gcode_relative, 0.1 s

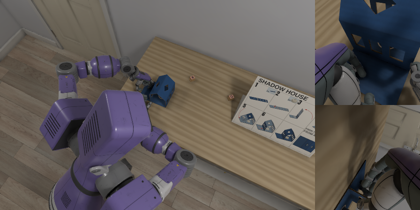R 422 217 40, 93 10 -36, -16 97 -15, 22, tips 15 28 125, 22 65 126, 4 64 125, -13 64 121. L 464 303 9, -30 -22 -93, -94 25 24, 21, tips 17 -23 106, 16 -74 111, 6 -44 74, -10 -40 66. Base. Camera 150 -257 1160, 24 34 -91, 77 -64 -3

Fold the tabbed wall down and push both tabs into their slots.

T1 G91 G1 X-8.1 Y-7.1 Z17.4 A-1.5 B1.6 C-0.9 S22.5
T2 G91 G1 X-3.5 Y2.7 Z17.5 A0.0 B0.0 C0.0 S24.7
